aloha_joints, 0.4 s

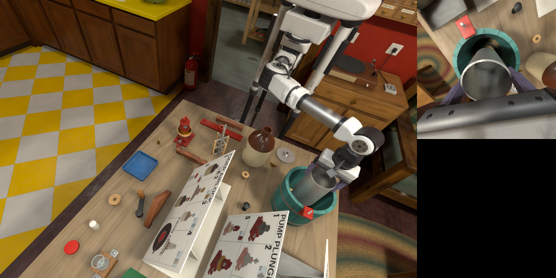R joints -3 101 -89 71 -80 94 -106, 722 388 1015, 0 0 -100, 0 -100 0, 90. Torso joints 660. Base. Camera 1281 228 1613, -55 -32 -77, -61 78 11
[-0.050, 1.756, -1.561, 1.240, -1.400, 1.641, -1.844, 0.82, 0.660, 0.000, 0.000, 0.000]

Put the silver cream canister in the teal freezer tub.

[-0.037, 1.659, -1.631, 1.285, -1.469, 1.539, -1.823, 0.73, 0.660, 0.000, 0.000, 0.000]
